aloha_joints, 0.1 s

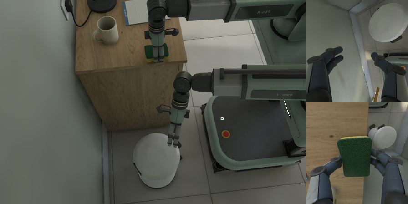R joints -1 95 116 0 -94 -91, 586 -157 840, 1 0 -100, -4 100 0, 54, tips 0 -37 145, 12 34 147, -12 34 147. L joints -14 78 72 -33 -78 91, 554 177 733, 15 51 -85, -29 -79 -53, 68, tips 0 43 146, 12 -42 147, -12 -42 147. Torso joints 532. Camera 656 497 1735, -3 -43 -90, -99 11 -2
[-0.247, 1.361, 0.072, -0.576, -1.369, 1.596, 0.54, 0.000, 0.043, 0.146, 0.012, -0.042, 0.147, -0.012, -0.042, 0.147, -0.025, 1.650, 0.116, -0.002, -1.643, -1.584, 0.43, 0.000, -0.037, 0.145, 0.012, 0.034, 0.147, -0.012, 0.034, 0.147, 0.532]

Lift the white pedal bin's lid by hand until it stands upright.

[-0.362, 1.247, 0.052, -0.676, -1.255, 1.677, 0.54, 0.000, 0.044, 0.146, 0.012, -0.042, 0.147, -0.012, -0.042, 0.147, -0.032, 1.707, 0.097, -0.020, -1.613, -1.692, 0.29, 0.000, -0.027, 0.144, 0.012, 0.026, 0.146, -0.012, 0.027, 0.146, 0.532]
